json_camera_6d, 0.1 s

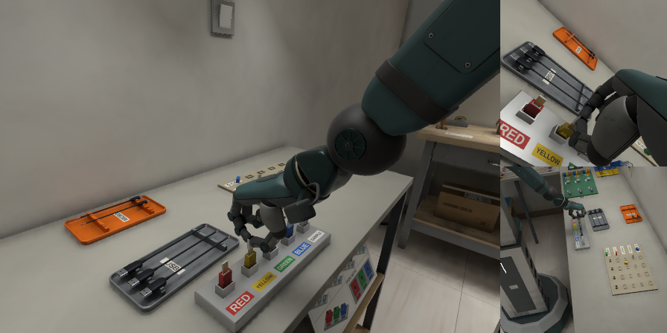R 1 119 434, -13 90 41, -71 -37 60, 0, tips 18 36 106, 19 52 108, 7 45 64. Base. Camera 328, 5 -94 -35
{"arm": {"position": [0.001, 0.119, 0.434], "rotation": [-0.694, 0.210, -0.688, -0.708, -0.374, 0.599], "gripper": 0.000, "thumb": [0.018, 0.036, 0.106], "index": [0.019, 0.052, 0.108], "middle": [0.007, 0.045, 0.064]}, "base": [0.000, 0.000, 0.000]}

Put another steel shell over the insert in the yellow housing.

{"arm": {"position": [0.001, 0.121, 0.433], "rotation": [-0.693, 0.209, -0.690, -0.708, -0.374, 0.598], "gripper": 0.000, "thumb": [0.019, 0.039, 0.106], "index": [0.020, 0.049, 0.106], "middle": [0.007, 0.045, 0.064]}, "base": [0.000, 0.000, 0.000]}
